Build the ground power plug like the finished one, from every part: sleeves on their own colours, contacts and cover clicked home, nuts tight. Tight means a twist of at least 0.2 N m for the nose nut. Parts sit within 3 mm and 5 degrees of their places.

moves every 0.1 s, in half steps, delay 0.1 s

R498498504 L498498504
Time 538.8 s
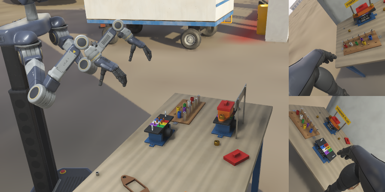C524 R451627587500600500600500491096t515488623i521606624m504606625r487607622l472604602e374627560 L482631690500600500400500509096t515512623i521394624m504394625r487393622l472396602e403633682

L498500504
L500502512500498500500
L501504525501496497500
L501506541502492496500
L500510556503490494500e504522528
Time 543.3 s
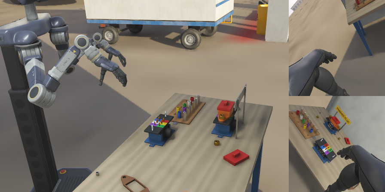C524 R451627587500600500600500491096t515488623i521606624m504606625r487607622l472604602e374627560 L435665773500600500400500509096t515512623i521394624m504394625r487393622l472396602e347658767

hold
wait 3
L497498502
hold
L496498500
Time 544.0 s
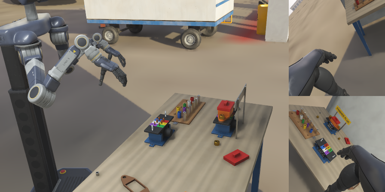C524 R451627587500600500600500491096t515488623i521606624m504606625r487607622l472604602e374627560 L434665773500600500400500509096t515512623i521394624m504394625r487393622l472396602e346658767

hold
hold
R481516490
R464534477
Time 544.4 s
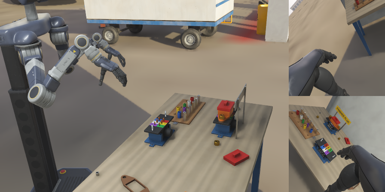C524 R451627587500600500600500491096t515488623i521606624m504606625r487607622l472604602e374627560 L434665773500600500400500509096t515512623i521394624m504394625r487393622l472396602e346658767

R448548466
R438558457
R434564455
R434564455e412556532 L498500501
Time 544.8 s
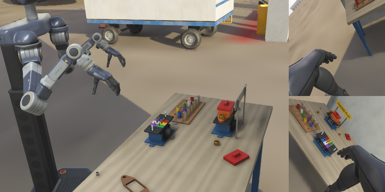C524 R441637580500600500600500491096t515488623i521606624m504606625r487607622l472604602e361638562 L434665773500600500400500509096t515512623i521394624m504394625r487393622l472396602e346658767

R435564457e415552540
R435564457
R435564457
R438562457e449550571
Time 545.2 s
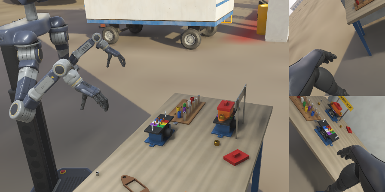C524 R429650571500600500600500491096t515488623i521606624m504606625r487607622l472604602e342651571 L434665773500600500400500509096t515512623i521394624m504394625r487393622l472396602e346658767

R447552464e479548575
R459538473e502540566
R478522485e506522538
hold
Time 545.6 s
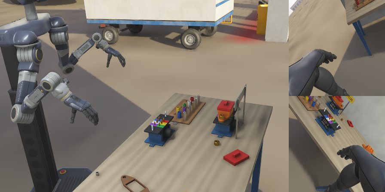C524 R416664562500600500600500491096t515488623i521606624m504606625r487607622l472604602e336661587 L434665773500600500400500509096t515512623i521394624m504394625r487393622l472396602e346658767

hold
hold
hold
hold
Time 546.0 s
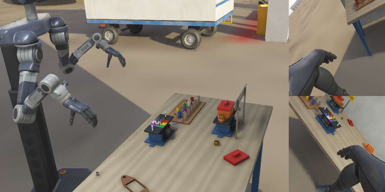C524 R415665562500600500600500491096t515488623i521606624m504606625r487607622l472604602e336662588 L434665773500600500400500509096t515512623i521394624m504394625r487393622l472396602e346658767

R496498500
hold
hold
hold
B502500499
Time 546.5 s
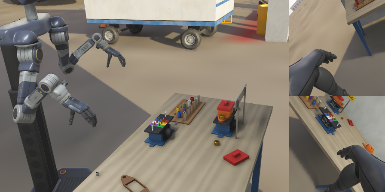C524 R415665562500600500600500491096t515488623i521606624m504606625r487607622l472604602e336662588 L434665773500600500400500509096t515512623i521394624m504394625r487393622l472396602e346658767

B507499496
B515497491
B523495487
B531493482
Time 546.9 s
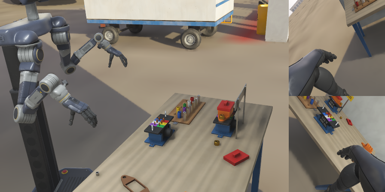C524 R415664560500600500599500490096t515488623i521606624m504606625r487607622l472604602e338662588 L437665771501600500401501510096t515512623i521394624m504394625r487393622l472396602e351658766

B538492478
B544490475
B548489473
B552488470
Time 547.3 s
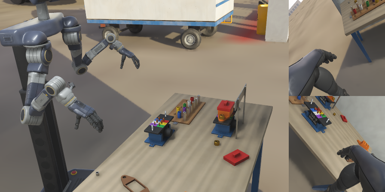C524 R425664548500600500598500482096t515488623i521606624m504606625r487607622l472604602e348662582 L463665757500600500402500518096t515512623i521394624m504394625r487393622l472396602e372658759

B556488467
B559487466
B560486465
B560486465
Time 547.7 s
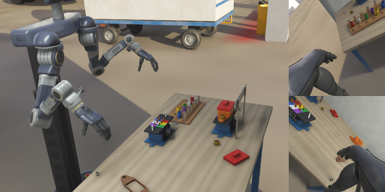C524 R436664530500600500596500472096t515488623i521606624m504606625r487607622l472604602e363662573 L495665734500600500404500528096t515512623i521394624m504394625r487393622l472396602e404658747

B559487465
B558487466
B555487468
B551489471
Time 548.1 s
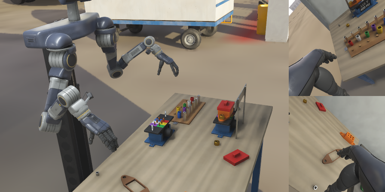C524 R446665511500600500593500462096t515488623i521606624m504606625r487607622l472604602e377662561 L526665708500600500407500538096t515512623i521394624m504394625r487393622l472396602e437658729

B546490473
B541491476
B535492480
B528494484
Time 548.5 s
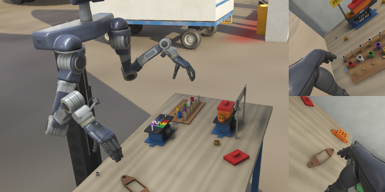C524 R451665497500600500590500456096t515488623i521606624m504606625r487607622l472604602e387662551 L545665688500600500410500544096t515512623i521394624m504394625r487393622l472396602e461658713

B520496488
B512498493
B505499497
hold
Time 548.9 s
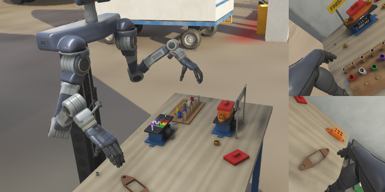C524 R453665490500600500588500452096t515488623i521606624m504606625r487607622l472604602e392662546 L555665676500600500412500548096t515512623i521394624m504394625r487393622l472396602e472658706

hold
hold
hold
E502500
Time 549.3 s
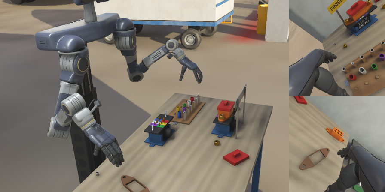C524 R453664490500600500588500452096t515488623i521606624m504606625r487607622l472604602e392662546 L555665677500600500412500548096t515512623i521394624m504394625r487393622l472396602e472658705

E519503
E547508
E575513
E588515
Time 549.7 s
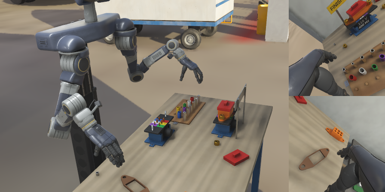C524 R453665490500600500588500452096t515488623i521606624m504606625r487607622l472604602e392662546 L555665676500600500412500548096t515512623i521394624m504394625r487393622l472396602e472658705

E578513
E550508
hold
hold
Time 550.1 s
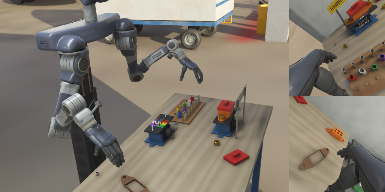C524 R453665490500600500588500452096t515488623i521606624m504606625r487607622l472604602e392662546 L555665676500600500412500548096t515512623i521394624m504394625r487393622l472396602e472658705

hold
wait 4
Rr500498500
Ri501500500m501500500r500475500l501490505
Ri502500500m502500500r501445484l504460505
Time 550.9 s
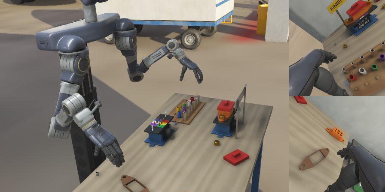C524 R453665490500600500588500452096t515488623i521606624m504606625r487606622l472604602e392662546 L555665676500600500412500548096t515512623i521394624m504394625r487393622l472396602e472658705

Ri502500500r502442458l507438483
Rr502465448l506450456
Rr501489468l503478457
Rl500499478
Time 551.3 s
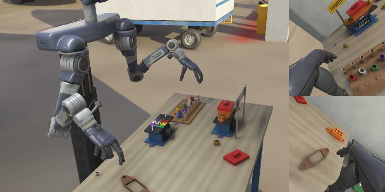C524 R453665490500600500588500452096t515488623i523605624m506606625r489541581l478540585e392662546 L555665676500600500412500548096t515512623i521394624m504394625r487393622l472396602e472658705

Rr501500498l500501494
R498500501500498500500t500505501i500492501m500495500r500500495l500501496
R504506503500490500500t500512501i500485501m500488500e512504500
R510514501500482500500t500513501i501486500m500488500e519506501
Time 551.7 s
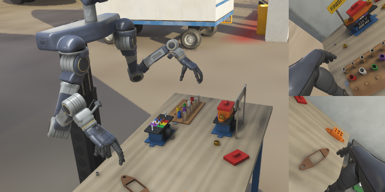C524 R453665490500600500588500453096t515489623i523603625m506605625r490540569l479539562e392662546 L555665676500600500412500548096t515512623i521394624m504394625r487393622l472396602e472658705

R517522502500472500500t500508500i501496500m500489500
R522524502500466500500t500505500i500498500m500495500
R522526502499466498500t500502500i500498500m501500500
R522526502499466498500t500513500i499492500m500496499r500501498l501500499
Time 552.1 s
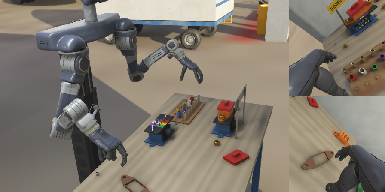C524 R457669490499600500596501471074t515502624i524591625m506591625r490540566l478539560e394662544 L555665676500600500412500548096t515512623i521394624m504394625r487393622l472396602e472658705

R522526502500466500500t500503500i500499500m500499500r500501500l501500500
R522526502500464500500t500498500i500502500m500499500
R521526500500464500500
R522526502500466500500t500497500
